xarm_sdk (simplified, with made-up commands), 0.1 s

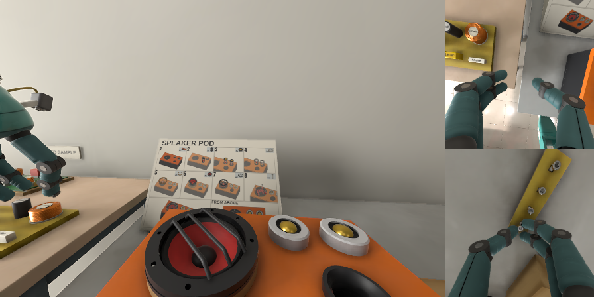R 488 -510 42, 1 1 -100, -87 -49 -2, 3, tips 0 -11 146, 12 12 147, -12 7 147. L 389 326 199, 29 6 -95, 8 -100 -4, 40, tips 0 29 146, 12 -28 147, -12 -28 147. Base. Camera 200 9 292, 98 9 -15, 10 -100 0
right.set_servo_cartesian([487.7, -509.7, 42.2, -179.0, 0.0, -60.6])
right.set_gripper_position(17)
right.move_thumb(0.0, -10.5, 145.8)
right.move_index(11.5, 11.6, 146.6)
right.move_middle(-11.5, 6.7, 146.6)
left.set_servo_cartesian([389.2, 325.7, 199.3, -177.6, -17.3, 4.1])
left.set_gripper_position(268)
left.move_thumb(0.0, 29.0, 145.7)
left.move_index(11.5, -27.8, 146.8)
left.move_middle(-11.5, -28.0, 146.9)
base.move(0.0, 0.0, 0.0)

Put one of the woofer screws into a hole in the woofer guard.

right.set_servo_cartesian([487.7, -509.7, 46.2, -179.0, 0.0, -60.6])
right.set_gripper_position(0)
right.move_thumb(0.0, -7.8, 144.7)
right.move_index(11.5, 8.5, 146.1)
right.move_middle(-11.5, 6.6, 145.6)
left.set_gripper_position(269)
left.move_thumb(0.0, 28.4, 146.0)
left.move_index(11.5, -27.9, 146.7)
left.move_middle(-11.5, -28.1, 146.8)
base.move(0.1, -0.1, 0.0)
